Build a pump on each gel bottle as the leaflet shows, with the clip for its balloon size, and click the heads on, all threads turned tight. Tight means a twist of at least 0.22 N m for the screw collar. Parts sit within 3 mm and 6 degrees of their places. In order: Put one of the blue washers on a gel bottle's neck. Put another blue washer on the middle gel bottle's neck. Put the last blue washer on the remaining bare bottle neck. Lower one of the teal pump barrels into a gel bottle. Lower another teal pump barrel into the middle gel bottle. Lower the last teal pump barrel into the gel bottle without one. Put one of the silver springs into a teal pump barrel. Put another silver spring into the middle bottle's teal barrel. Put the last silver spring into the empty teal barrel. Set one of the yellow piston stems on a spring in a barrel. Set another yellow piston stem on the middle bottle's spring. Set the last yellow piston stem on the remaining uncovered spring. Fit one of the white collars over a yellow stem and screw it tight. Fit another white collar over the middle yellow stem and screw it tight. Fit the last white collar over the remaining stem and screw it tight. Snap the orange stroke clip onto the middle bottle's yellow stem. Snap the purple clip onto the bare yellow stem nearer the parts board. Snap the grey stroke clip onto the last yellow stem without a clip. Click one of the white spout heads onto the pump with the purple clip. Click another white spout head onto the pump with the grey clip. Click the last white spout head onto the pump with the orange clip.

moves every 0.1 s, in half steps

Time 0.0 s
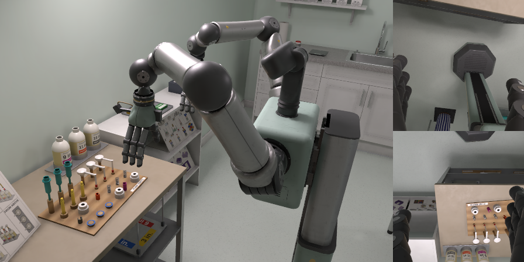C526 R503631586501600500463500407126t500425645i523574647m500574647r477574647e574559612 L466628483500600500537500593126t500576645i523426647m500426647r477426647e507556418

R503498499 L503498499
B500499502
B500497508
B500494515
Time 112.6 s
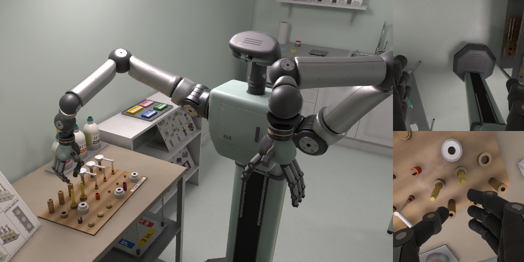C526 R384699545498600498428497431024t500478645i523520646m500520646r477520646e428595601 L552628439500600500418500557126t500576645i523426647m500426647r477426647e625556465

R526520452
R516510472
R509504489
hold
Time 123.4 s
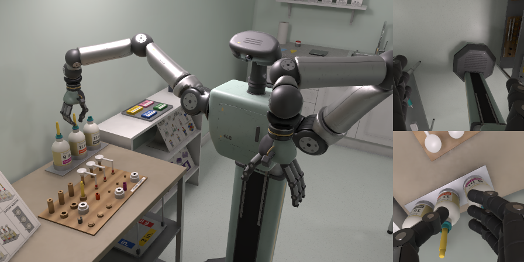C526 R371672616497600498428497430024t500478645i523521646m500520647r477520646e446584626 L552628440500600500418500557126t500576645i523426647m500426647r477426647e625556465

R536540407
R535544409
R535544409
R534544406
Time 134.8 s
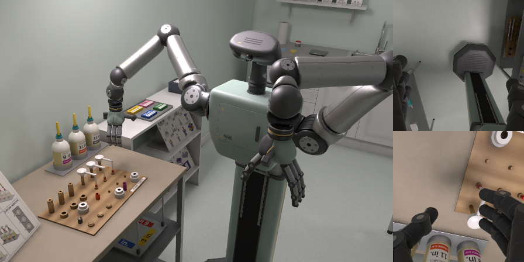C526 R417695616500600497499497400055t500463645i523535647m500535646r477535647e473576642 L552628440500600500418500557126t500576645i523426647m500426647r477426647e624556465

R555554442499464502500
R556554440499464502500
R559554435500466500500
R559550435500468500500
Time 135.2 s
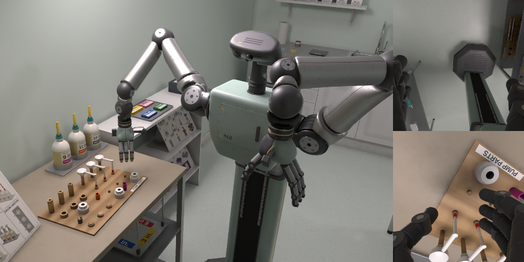C526 R430708602501600497525497403055t500463645i523535647m500535646r477535647e467580642 L552628440500600500418500557126t500576645i523426647m500426647r477426647e624556465

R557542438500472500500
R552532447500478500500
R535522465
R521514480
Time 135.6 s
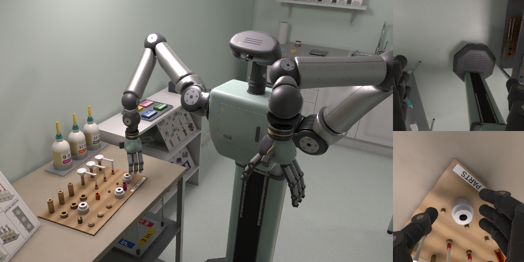C526 R439714592502600497537497407055t500463645i523535647m500535646r477536647e459586640 L552628440500600500418500557126t500576645i523426647m500426647r477426647e624556465

R511506493498500499500
hold
hold
R497496498501492503500
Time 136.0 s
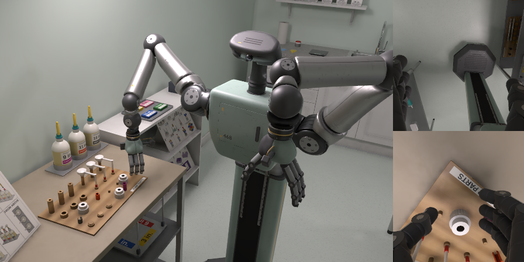C526 R439715592502600496538496408055t500463645i523535647m500535646r477536647e458586640 L552628440500600500418500557126t500576645i523426647m500426647r477426647e624556465

R489496496501482503500
R487498495500474500500
R487498495500470500500
R486496496500468500500
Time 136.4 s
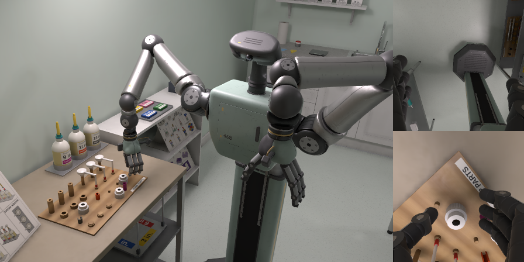C526 R436715591502600497554496416055t500463645i523535647m500535646r477536647e456587639 L552628440500600500418500557126t500576645i523426647m500426647r477426647e624556465

R489496496500466500500
R489498496502468501500
R489498496501468503500
R490496494499466502500
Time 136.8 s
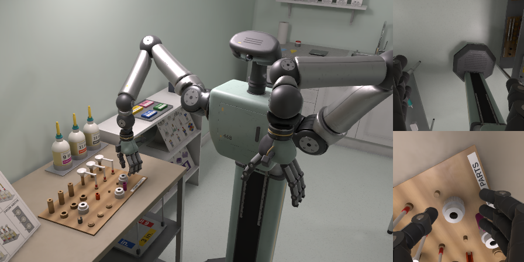C526 R433714589502600498575497434055t500463645i523535647m500535646r477536647e454588637 L552628440500600500418500557126t500576645i523426647m500426647r477426647e624556465

R490496494500468500500
R488498493500468500500
R488498493500468500500
R489498496500466500500
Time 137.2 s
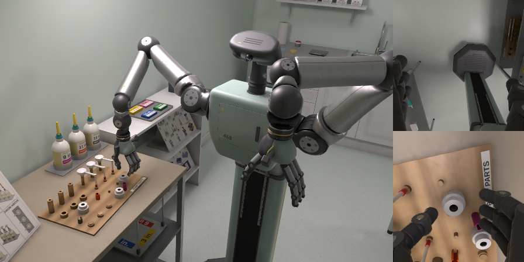C526 R430714588503600498589496455055t500463645i523535647m500535646r477536647e452589636 L552628440500600500418500557126t500576645i523426647m500426647r477426647e624556465

R487498495500468500500
R489500496500474500500
R490500497501480503500
R494500499501488503500
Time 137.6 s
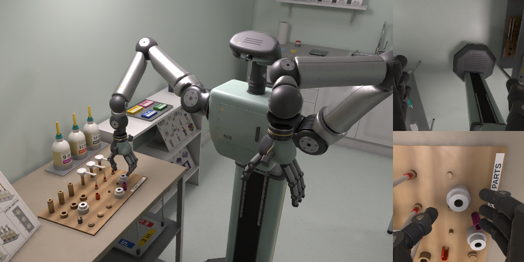C526 R427715587503600499596497473055t500463645i523535647m500535646r477536647e450590635 L552628440500600500418500557126t500576645i523426647m500426647r477426647e624556465

hold
hold
R502510501
R499524502
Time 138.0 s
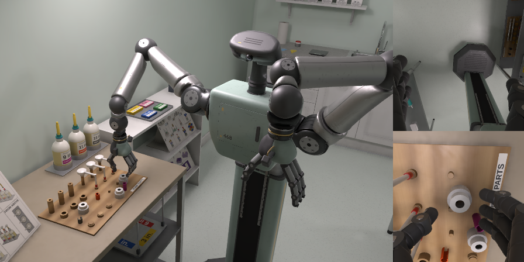C526 R426717587503600499596497473055t500463645i523535647m500535646r477536647e449590634 L552628440500600500418500557126t500576645i523426647m500426647r477426647e624556465

R501538503499500497500
R501546503t500502500i500498500m500498500r500498500
R502540501t500506500i500495500m500495500r500495500
R503526499t500509500i500491500m500492500r500491500
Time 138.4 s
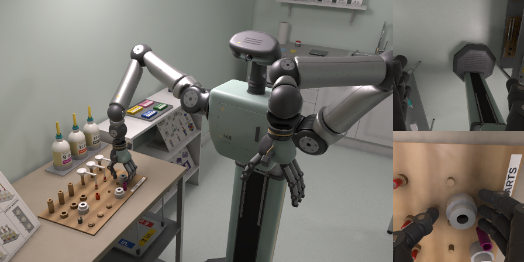C526 R426725587504600499596495473052t500464645i523534647m500534646r477534647e445597633 L552628440500600500418500557126t500576645i523426647m500426647r477426647e624556465

R503510499t500511500i500489500m500490500r500489500
Rt500512500i500489500m500488500r500489500
Rt500512500i500489500m500488500r500489500
Rt500504498i500500499m500498499r500500499
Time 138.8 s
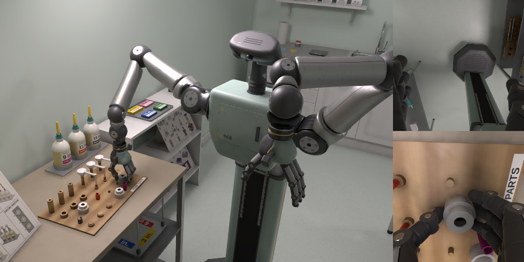C526 R426726587504600499596496473036t500473646i523520647m500527648r477520647e444598633 L552628440500600500418500557126t500576645i523426647m500426647r477426647e625556465

Rt500512495i500498498m500493497r500498498
Rt500519492i500496498m500488496r500496498
R502496501t500519493i500494498m500485496r500494498
R502484501501502503500t500518493i500493498m500480495r500492498
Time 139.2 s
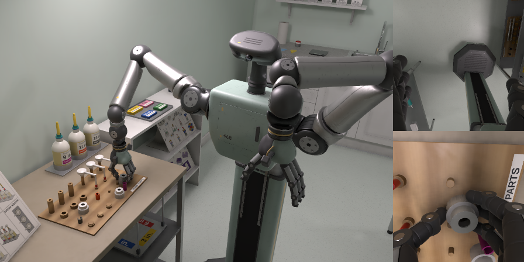C526 R426726587504600499596496473035t500477644i523518645m500530647r477520645e444598633 L552628440500600500418500557126t500576645i523426647m500426647r477426647e624556465

R501468503501500503500t500518494m500479495r500491498
R497442510501496503500i500495499m500478494r500492498e530466513
R488420521500492500500i500496499
R476416537500488500500
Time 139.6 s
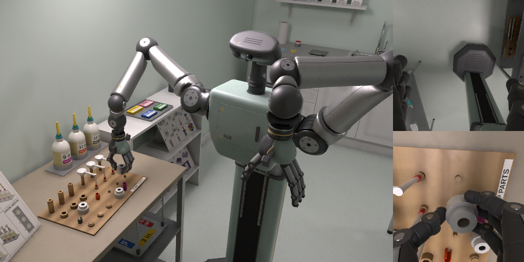C526 R424713590503600499597497477035t500477644i523516645m500529647r477518645e451590635 L552628440500600500418500557126t500576645i523426647m500426647r477426647e625556465

R462418552500486500500
R453422565500484500500
R450430570500484500500
R450438573500484500500
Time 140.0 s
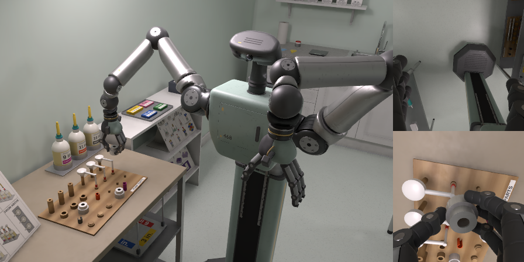C526 R413697605503600499599497489035t500477644i523516645m500529647r477518645e461578636 L552628440500600500418500557126t500576645i523426647m500426647r477426647e624556465

R448440576500482500500
R448440576500480500500
R450442577502482501500
R450442577502482501500
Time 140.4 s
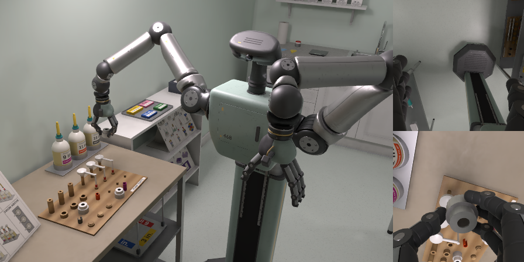C526 R401684622503600500600497503035t500477644i523516645m500529647r477518645e465572634 L552628440500600500418500557126t500576645i523426647m500426647r477426647e624556465

R449442579500482500500
R450444577500482500500
R449444579502482501500
R452444578502482501500
